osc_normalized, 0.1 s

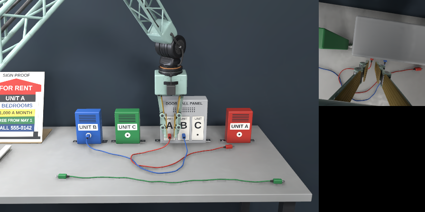R 890 -78 76, 5 2 -100, 56 -83 1, 26. Base. Camera -195 -756 584, 79 53 -30, 56 -83 0

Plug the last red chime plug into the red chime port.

[-0.012, -0.065, 0.040, -0.007, 0.002, -0.084, 0.71, 0.000, 0.000, 0.000]
